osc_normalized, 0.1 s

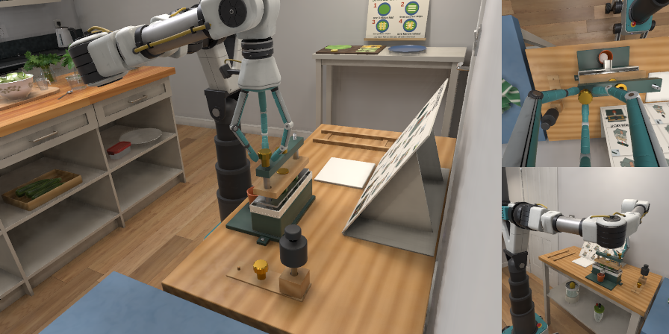R 431 -503 208, 0 0 -100, 56 83 0, 31, tips 0 -21 199, 19 12 200, -20 11 200. Base. Camera 786 -1133 539, -47 76 -44, 87 49 -8

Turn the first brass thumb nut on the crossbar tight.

[0.000, 0.000, 0.000, 0.001, 0.001, 0.336, 0.62, 0.000, -0.008, 0.000, 0.000, 0.000, 0.000, 0.000, 0.000, 0.000, 0.000, 0.000, 0.000]
